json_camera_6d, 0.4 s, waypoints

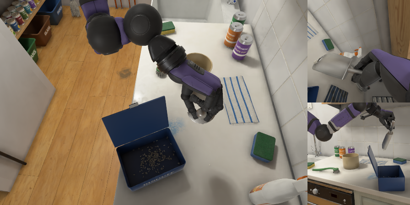R 113 27 446, 10 88 46, 96 3 -28, 10, tips 16 34 122, 23 59 122, 7 58 123, -8 29 64, -17 31 57. Base. Camera 710, -3 -53 -85
{"arm": {"position": [0.113, 0.027, 0.446], "rotation": [0.263, -0.469, 0.844, 0.960, 0.034, -0.279], "gripper": 0.010, "thumb": [0.016, 0.034, 0.122], "index": [0.023, 0.059, 0.122], "middle": [0.007, 0.058, 0.123], "ring": [-0.008, 0.029, 0.064], "little": [-0.017, 0.031, 0.057]}, "base": [0.000, 0.000, 0.000]}

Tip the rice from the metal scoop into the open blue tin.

{"arm": {"position": [0.121, 0.024, 0.446], "rotation": [0.254, -0.468, 0.846, 0.962, 0.037, -0.269], "gripper": 0.000, "thumb": [0.019, 0.055, 0.113], "index": [0.021, 0.050, 0.119], "middle": [0.006, 0.049, 0.119], "ring": [-0.008, 0.029, 0.063], "little": [-0.016, 0.030, 0.058]}, "base": [0.000, 0.000, 0.000]}
